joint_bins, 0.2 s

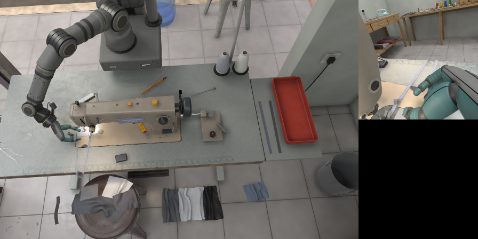R joints 42 69 -6 67 66 74 -61, 495 -198 794, -10 80 -60, 99 2 -14, 14, tips 13 21 104, 13 58 105, 5 37 62. Torso joints 521. Base. Camera 990 253 1942, -43 0 -91, 6 100 -2

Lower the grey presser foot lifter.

128 129 128 126 127 129 128 45 128 128 128 128 128 128 128 128 128 128 128 128 128
